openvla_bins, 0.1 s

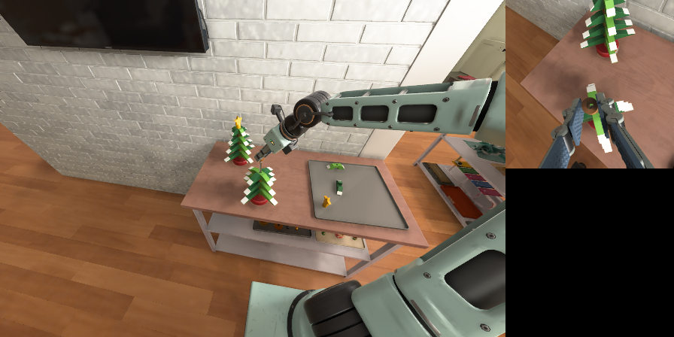R 36 -51 631, -36 30 88, 75 -47 47, 23. Base. Camera 687, 0 -71 -71

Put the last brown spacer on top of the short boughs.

128 130 130 128 128 128 0 128 128 128
